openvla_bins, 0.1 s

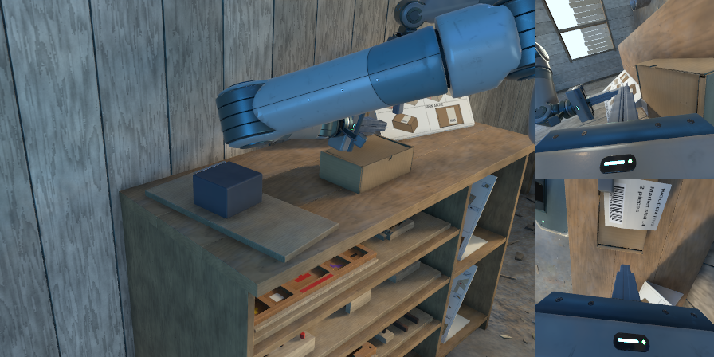R 365 -195 1509, -2 91 41, -67 -32 67, 0. L 289 -137 1384, 70 -4 72, -28 91 31, 0. Base. Camera 583, 3 -91 -41

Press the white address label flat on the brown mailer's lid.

119 133 121 128 128 128 0 128 134 129 128 129 128 1 128 128 128
